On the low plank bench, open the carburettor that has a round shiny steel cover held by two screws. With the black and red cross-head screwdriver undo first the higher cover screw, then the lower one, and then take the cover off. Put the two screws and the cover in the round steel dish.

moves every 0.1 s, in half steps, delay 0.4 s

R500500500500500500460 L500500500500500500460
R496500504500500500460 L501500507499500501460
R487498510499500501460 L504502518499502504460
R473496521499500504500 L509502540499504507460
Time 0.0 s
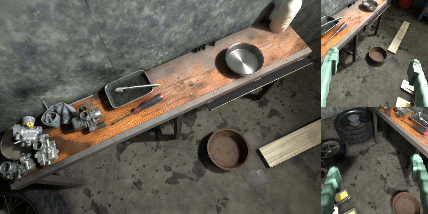C568 R587626256415552503499492600124e693523269 L443621222562547562573495432124e411523125

R462496533500500506460 L513504561494504511460
R449494545499502507460 L517506579492506514460
R438492557497502508461 L522506592492508517460
R431492561497502508500 L522506600492508520472
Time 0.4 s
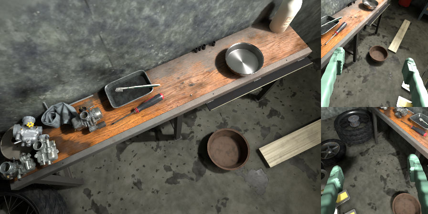C568 R585626257414551503499493600108e692523270 L443621225562549562572496431098e411523126

R428490564497502508500e452516529 L523506602490508521500
R428490564499502510500 L523506602492508520500
R428492561499502510500 L522506603492508520500
R428492561497502508500 L522508600490508521500
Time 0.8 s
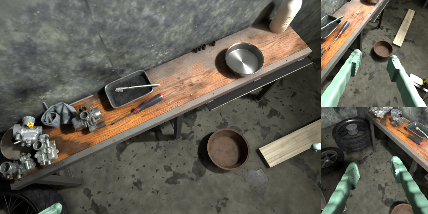C568 R573625268411546503501494600051e687526273 L448622243558559556569500428040e411528137

R428490564499502507500 L523506602490508521500
R428490564500502508500 L523506602492508520500
R430490563499502510500 L523506602492508520500
R430492563497502508500 L522506600490506521500
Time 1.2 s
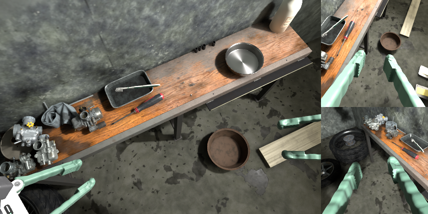C568 R559623280409540504502496600048e676531279 L452624263553569549564505424034e414532159

R430492563497502508500e436520516 L522506603490506521500
R434492558499502510500e436518513 L520506596492508520500
R442492550499502507500e445518507 L520506585493506518500e580464616
R451492544500502506500 L516504572494504517500e584458603
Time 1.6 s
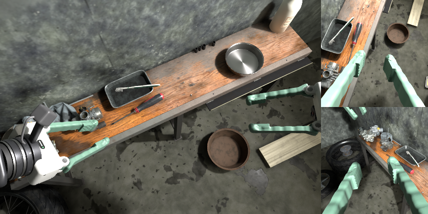C568 R541621296406533504503498600048e665535282 L458625288544580540557509419034e422532185

R461494534499502504500 L512502557496504513500e584464586
R469498526499502504500 L509504545496504510500e588476570
R477498520 L504502535497502508500e578486552
R489498509 L502498521500500506500
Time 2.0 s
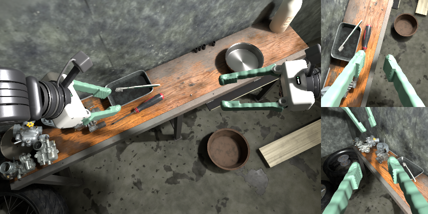C568 R527619308404527504504499600048e651540285 L463627308535588533552512415034e438526213

hold
hold
L499502499
hold
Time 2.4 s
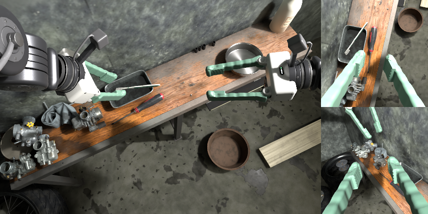C568 R521619313403524504505500600048e644543285 L464627316531590530548512413034e457521229

R501502501
R501502501 L500502500
hold
hold
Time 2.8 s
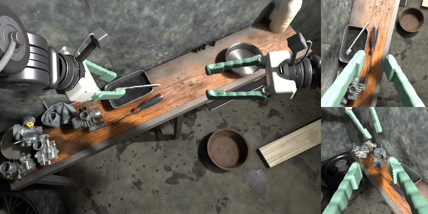C568 R521618313403524505505500600048e643542285 L464627317530591530549513414034e458520229

hold
R500504500 L501504499e500502500
R500516497e504516499 L501516496e487510499
R503530494e508532500 L503532494499500499500e469522497
R503540494497500500500e514544506 L501544496e453534496
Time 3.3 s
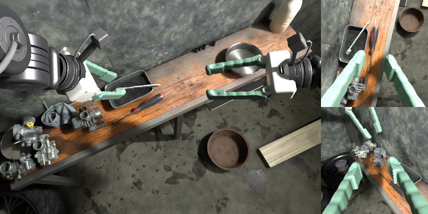C568 R521618313403524505505500600048e643542285 L464627317529591530549513414034e458520229

R500544500e514550506 L500544500500500500500e455540497
R500550503e508554503 L500550500e469544500
R500546500e507550504 L500546503500500500500e475540503
R500540500e510546507 L501540501e472538500
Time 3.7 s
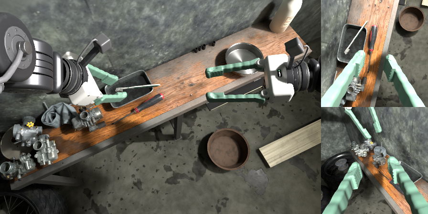C568 R522622313403525505505500600048e644546284 L465631316530591530549512414034e455523229

R499536501e511544506 L499536499e469538497
R499536501e510544504 L499536501e476538499
R501538501e508544503 L499538501e480538500
R500538500e506544503 L500538503e483540500
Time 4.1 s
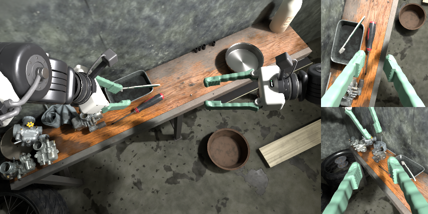C568 R522633312403525504505501600048e646558285 L465642316530591529549512413034e448533229

R499538501e507542504 L500536503e483538500
R499540501e506546503 L499540501e484540499
R500538503e506546500 L499540501e486540500
R500542503e504546499 L499540501e489540500
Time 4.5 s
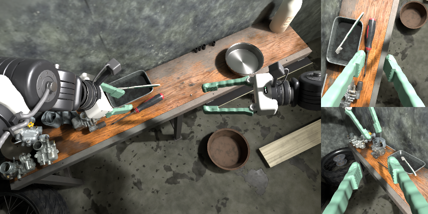C568 R522642313403525505505501600048e648568286 L465651316530591529549512413034e443541229

R500538503e503544500 L499538501e489538500
R500540500e503544500 L499540501e489538500
R499540501503500500500e504544499 L500540503503500500500e489538500
R499540501e503544497 L501540501e492538500
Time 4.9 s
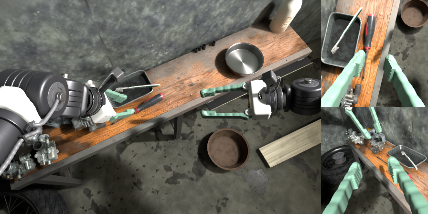C568 R522651313403525504505501600048e649578287 L465660316530591529549512413034e440550229

R499536501e503542497 L499534501e493534501
R499530501e506538500 L500528503e490530501
R500520500e510532501 L499518501e486522500
R500506503e508518500 L499506501e492510500
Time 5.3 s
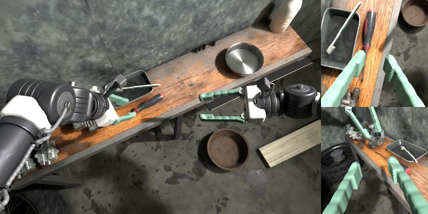C568 R522660313403524505505500600048e650588287 L465669317530591530549512414034e437559229

Re503504500
hold
hold
hold
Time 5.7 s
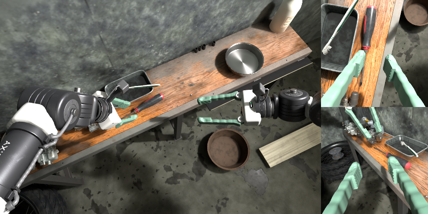C568 R521666313403525505505500600048e651596286 L465674317530591530549513414034e435565229

hold
R500500500
L500500500
R500500500e504504501 Le494502500
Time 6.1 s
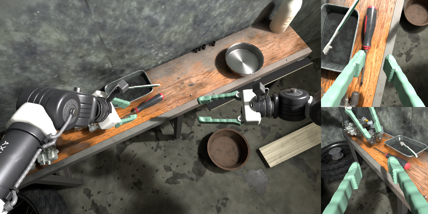C568 R521666314403524505505500600048e651596286 L464674317530591530549513414034e434565229

Re507508504
hold
R500498500e509508506 L500498500e489506497
Re511512506 Le486508497
Re513514507 Le483510497
Re511512508 Le484508499
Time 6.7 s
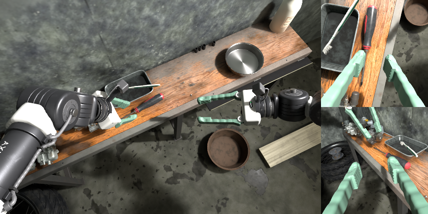C568 R521666314403525505505500600048e652597287 L464675317530591530549513414034e433566229

R500500500e513514510 L500500500e484512499
Re513516510 Le482512499
Re514516511 Le480514497
Re514518511 Le480516497
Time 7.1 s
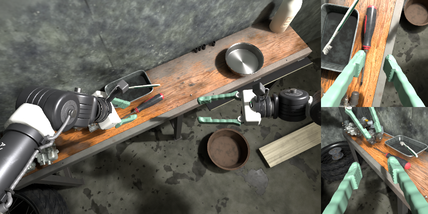C568 R521666314403524505505500600048e654599288 L464674317530591530549513414034e431567229

R500498500e516520510 Le480518497
Re517520511 Le479518499
Re516522513 Le479518499
Re516524513 L500498500e479520499
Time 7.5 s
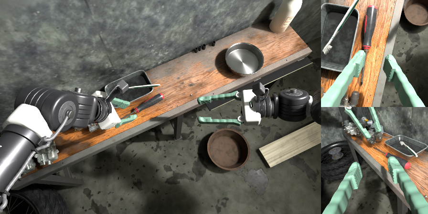C568 R521666314403525505505500600048e657603290 L464674317530591530549513414034e427570228

Re516524513 L500498500500500500500e480520500
Re516524513 Le480520500
Re514524511 Le482522502
Re513524513 Le483522503
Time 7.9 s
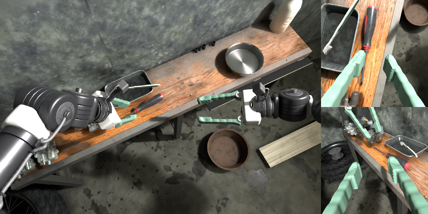C568 R521666314403525505505500600048e661607293 L464674317529591530549513414034e422574228

Re513524513 Le483520503
Re513526513 Le483522503
R500498500e513526513 Le483524503
Re513528513 Le484524504
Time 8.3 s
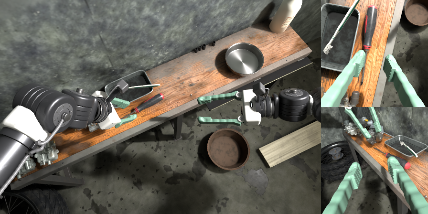C568 R521666314403525505505500600048e664613295 L464674317529591531549513414034e418579228

Re511528514 Le484524504
Re510528513 Le484524504
Re510526513 Le486524506
Re509526514 Le487524504
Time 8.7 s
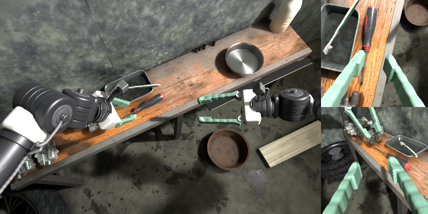C568 R521666314403525505505500600048e667618298 L464674317529591531549513414034e414584228

Re509526514 L500502500e489524506
Re507526513 Le489524506
Re507526513 Le490522507
R500502500e507526513 Le490522507
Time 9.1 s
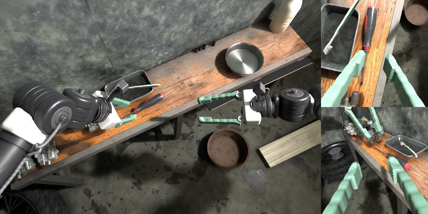C568 R521665314403525505505500600048e669624301 L464674317529591531549513414034e410589229

Re504526513 L500500500e490522507
Re504524513 Le492522506
Re504522513 L500502500e493520507
Re503520511 Le494518506
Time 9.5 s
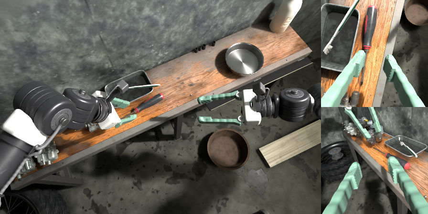C568 R521665314403525505505500600048e671630304 L464674317529591531549513414034e407594230

Re503516508 Le497514506
R500502500e501512507 Le497510506
Re500512506 Le499510504
Re501510504 Le499510504
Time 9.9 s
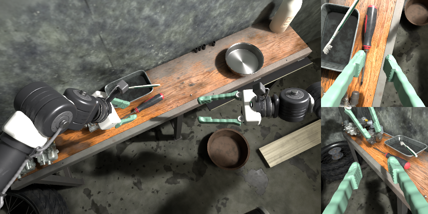C568 R521666314403525505505500600048e672635307 L464674317529591531549513414034e405599231

Re501508504 Le499506504
hold
Re500506503 L500502500e500504503
Le500506503
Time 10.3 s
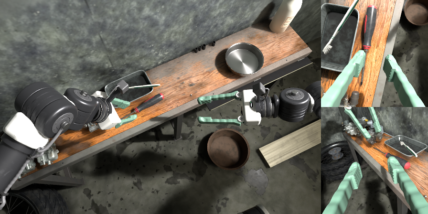C568 R521666314403525505505500600048e673638308 L464674317529591531549513414034e404602231

hold
hold
hold
hold
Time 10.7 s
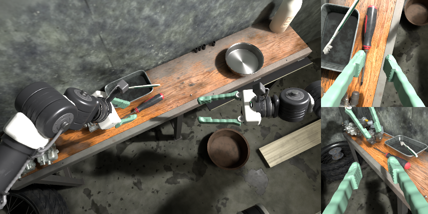C568 R521666314403524505505500600048e673639309 L464674317529591531549513414034e404603232

L501512507
L504524513
L509544523
L511556531
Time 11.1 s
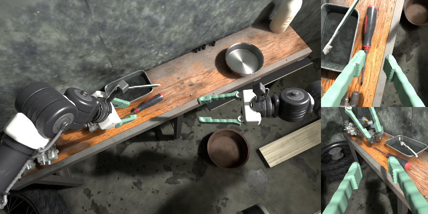C568 R521666314403524505505500600048e673640309 L464674317529591530549513414034e404603232

L511564534
L513564532
L513558527
L511546520
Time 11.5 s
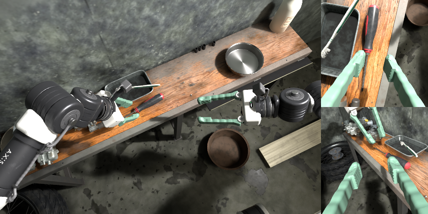C568 R521666314403524505505500600048e673640309 L465680320530591530549513414034e405606234

L511536514
L510530510
L507522507
L506516506
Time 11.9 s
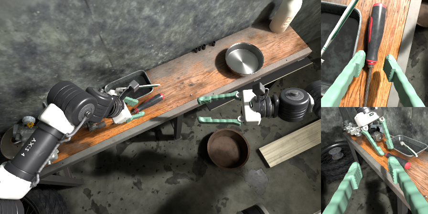C568 R521666314403524505505500600048e673640309 L468695327530591530549513414034e410614240

L503510503500500500500
L503510503500500500466
hold
hold
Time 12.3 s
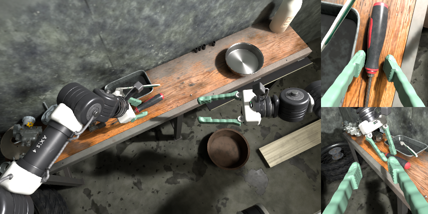C568 R521666314403524505505500600048e673640309 L470700329530591530549513414034e413617242

hold
hold
hold
hold
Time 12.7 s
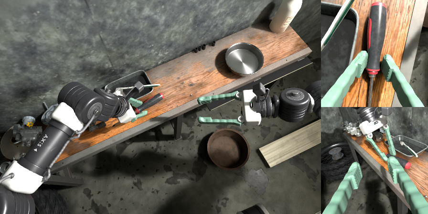C568 R521666313403524505505500600048e673640309 L471700329530591530548513413023e413617243

hold
R497502500503500500500 L500502500
R493502499504498501500 L501494499
R489502497507498501500 L503482494500502500500
R487502496510496501500 L504470490500506497500
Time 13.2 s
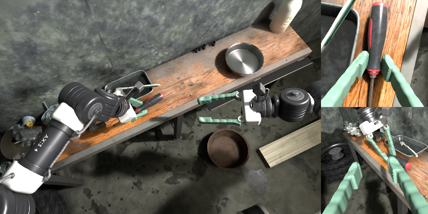C568 R521666313403524505505500600048e673640309 L471700330529591530548513413022e413618243

R483502494513496501500 L507460482501512496500
R477502494516494501500 L510456473501518496500
R472502492518492501500 L513454465501524493500
R470504490521492501500 L514454460501528490500
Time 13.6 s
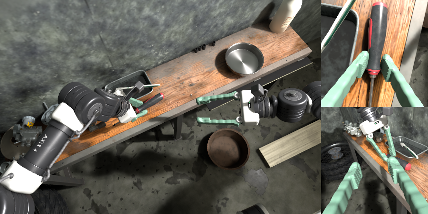C568 R520666313403524505504497600048e672641309 L471699329529591530548513413022e413617243

R469504492521492501500 L515454459501530490500e482476479
R470504493521494501500 L515456459501530490500e484474482
R475504492518494501500 L515460459501530490500
R477502492516494501500 L514462460501528490500
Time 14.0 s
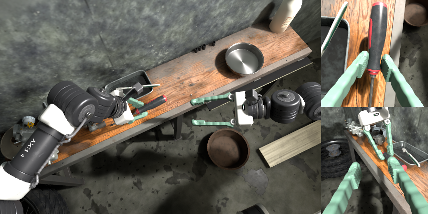C568 R516666312403522503500487599048e667644311 L473691324535590528539513409022e409613239

R480502494514494500500 L513466467501524493500
R483502494513496501500 L508474475500518494500
R492502497507498501500 L506486486500510497500
hold
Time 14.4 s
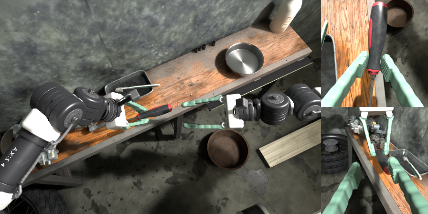C568 R509667310402521501494470595048e661648314 L476680314547586519516513402022e405608235

R500500500
hold
R497500500
R492502500500498500500
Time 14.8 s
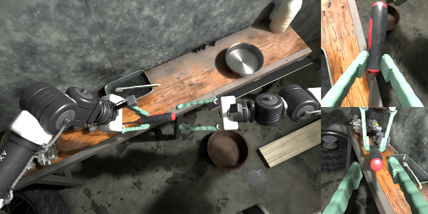C568 R505668309402520499491462592048e658650315 L478675309553584513503513401022e404606233

R483506503500496500500
R470510504497494500500
R460512503497494500500e458506517
R453510502
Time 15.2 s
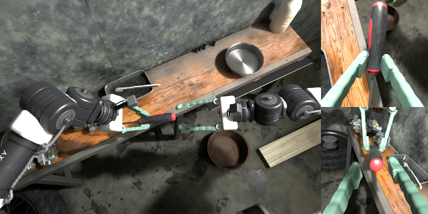C568 R505668309402520499491462592048e658650315 L478675309553584513503513401022e404606233

R455508500500498500500
R465508499
R476506499
R487504499
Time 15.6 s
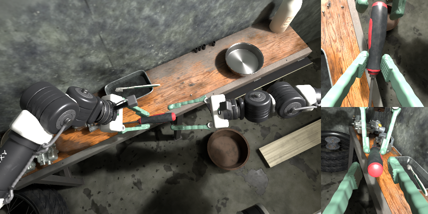C568 R498670310402520495488463592048e651651317 L478675309553584513503513401022e404606233

hold
hold
R501498499500500500460
R500500500500500500460
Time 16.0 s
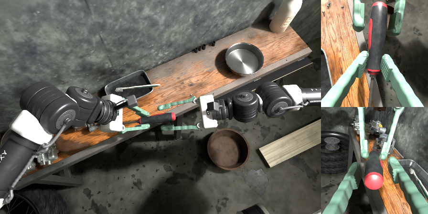C568 R491672310402520494487463592048e643654319 L478675309553584513503513401022e404606233

R500500500500500500460
hold
R500500500500500500460
hold
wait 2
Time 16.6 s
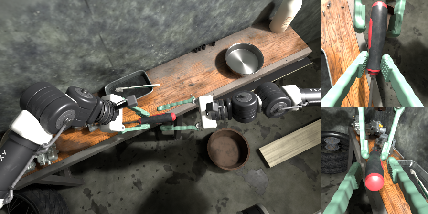C568 R490672309402520494487463592040e643654319 L478675309553584513503513401022e404606233

hold
hold
L500500500499500499522
hold
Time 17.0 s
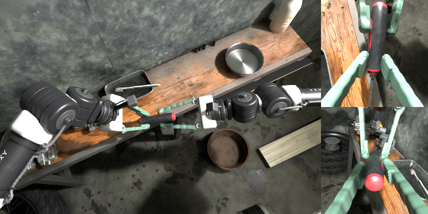C568 R490672309402520494487463592027e643654319 L478675309553584513503513401022e404606233

hold
hold
hold
hold
L496494499
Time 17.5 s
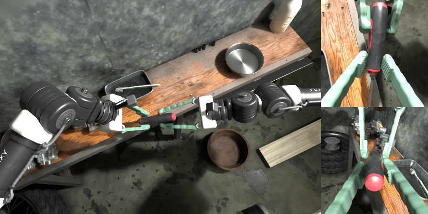C568 R490672309402520494487463592027e643654319 L478675309553584512503512401032e404606233

L492484497
L479476496
L460470495499496501500
L441470495496490504514
L425476496494486506500
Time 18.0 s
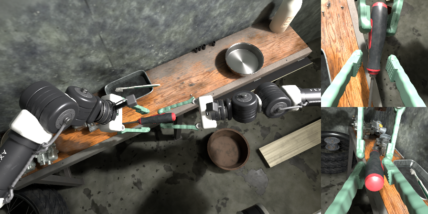C568 R490672309402520494487463592027e643654319 L478674309553584512503512401044e404606233

L412488495493484507500e486466475
L401500495492480509500e487462470
L398506498490476510500e491470477
L395510498490474510500
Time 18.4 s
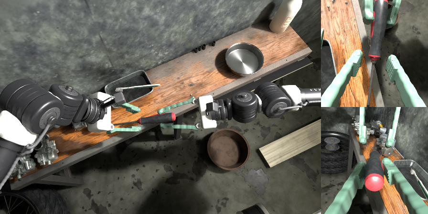C568 R490672309402520494487463592027e643654319 L470668308552585513507511401044e402602229

L395512498490474510500e494480486
R500500500 L395512498490476510500e499474493
L401510500492478511500e501478499
L407514500492480511500
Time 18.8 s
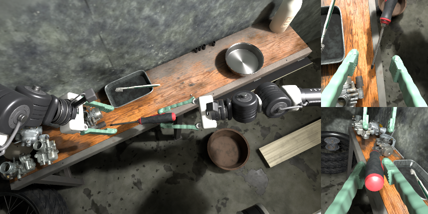C568 R490672309402520494487463592027e643654319 L449667307545588515521506402058e399595223

L417520505493484507500e510492513
L429520509497488506500e511486517
Re501498499 L445520510499494504500e513494518
L459522510
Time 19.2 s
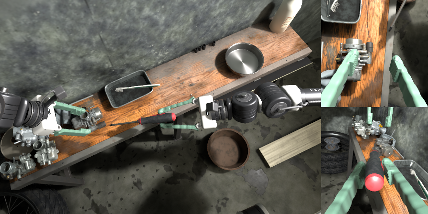C568 R490672309402520494487463592027e643654319 L426670307536592516538501408058e399591221

L475520509
L489504506
hold
hold
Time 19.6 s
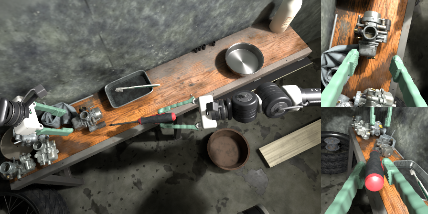C568 R490671309402520494487463592027e643653319 L410673308531594516546500411058e401589225

hold
R500500500458508497500e500538477 L504510501
R500498500415518495500e497578452 L507518504
R500500500400522493500e488596435 L510532507
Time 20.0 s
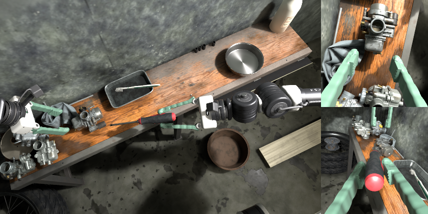C568 R490671309402520494487463592027e643654319 L407676309531594516546500411058e402590227

R500500500397522493500e476598428 L511542508
R500500500398522495500e467592425 L513544507
R500500503402520493500e469566444 L513538507
R500498503405520493500 L511532506
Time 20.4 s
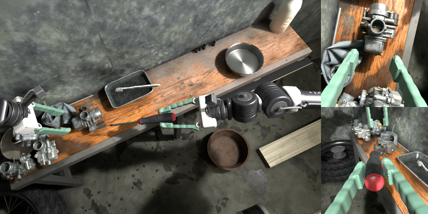C568 R490672309402520494493494600027e642662314 L407678310531594516546500411058e402592227

R499498501405520493500 L507526504
R500498500404520495500 L506522503
R500500500404520495500 L506518503
R500500500405520493500e482522476 L506512503500502500460
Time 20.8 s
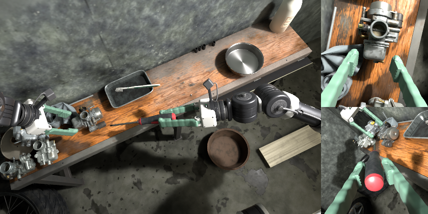C568 R490672309402520494509565576027e636680300 L410687311531594516546500411058e402597229

R500498500405520493500 L501506501499502501460
R500498500404520495500 L500502500499500501460
R500500500404520495500
R499500499405518493500 L500500500501500499460
